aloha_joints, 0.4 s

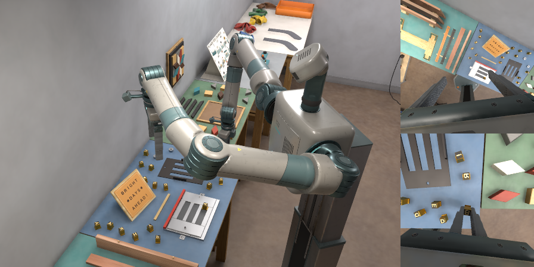R joints 19 102 -97 122 -147 24 -81, 121 -585 65, -1 0 -100, -66 -75 1, 19. L joints 107 1 -80 78 105 -103 80, 569 -103 544, 0 0 -100, 0 -100 0, 128. Torso joints 935. Base. Camera 729 989 1359, -23 -79 -57, -96 26 3
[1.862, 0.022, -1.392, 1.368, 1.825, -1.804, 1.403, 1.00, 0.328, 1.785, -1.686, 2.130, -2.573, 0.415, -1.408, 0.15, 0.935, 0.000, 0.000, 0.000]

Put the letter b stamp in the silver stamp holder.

[1.861, 0.020, -1.392, 1.365, 1.825, -1.804, 1.401, 1.00, 0.474, 1.758, -1.646, 2.258, -2.425, 0.630, -0.931, 0.00, 0.935, 0.000, 0.000, 0.000]
